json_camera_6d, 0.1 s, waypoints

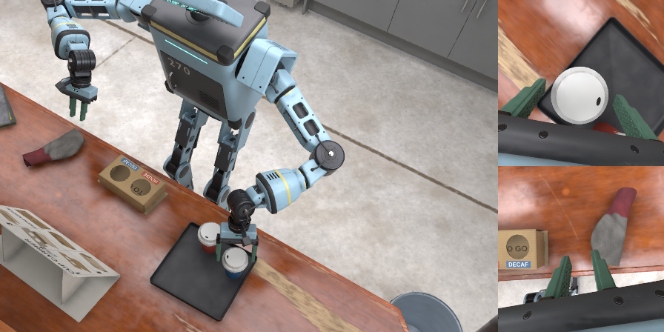R -599 -178 1890, -24 82 52, -91 -37 17, 30. L -43 292 1728, -9 85 52, -100 -5 -8, 100. Base. Camera 1676, 9 -59 -80
{"right": {"position": [-0.599, -0.178, 1.890], "rotation": [-0.337, 0.436, -0.835, -0.911, -0.374, 0.173], "gripper": 0.030}, "left": {"position": [-0.043, 0.292, 1.728], "rotation": [0.040, 0.521, -0.853, -0.995, -0.054, -0.080], "gripper": 0.100}, "base": [0.000, 0.000, 0.000]}

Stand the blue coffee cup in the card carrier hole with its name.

{"right": {"position": [-0.599, -0.178, 1.890], "rotation": [-0.339, 0.433, -0.835, -0.910, -0.375, 0.175], "gripper": 0.030}, "left": {"position": [-0.044, 0.300, 1.739], "rotation": [0.051, 0.519, -0.853, -0.994, -0.054, -0.093], "gripper": 0.070}, "base": [0.000, 0.000, 0.000]}
